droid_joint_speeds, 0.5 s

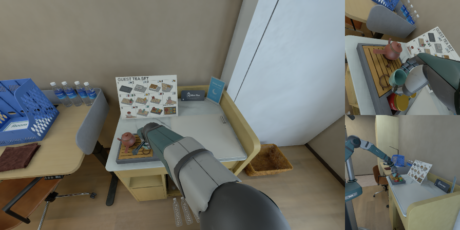R joints -90 33 91 19 -7, 49 642 113, 7 0 -100, -9 100 0, 44, tips 15 16 124, 24 76 125, 7 75 125. Torso joints 630. Base. Head 60 45. Camera -20 244 695, 35 62 -70, 87 -50 0

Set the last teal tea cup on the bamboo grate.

[-0.02, 0.08, 0.01, -0.09, 0.00, 0.69, 0.000, 0.000, 0.000, 0.000, 0.000, 0.000, 0.000, 0.000, 0.000, 0.000, 0.000, 0.000, 0.000, 0.00, 0.00]
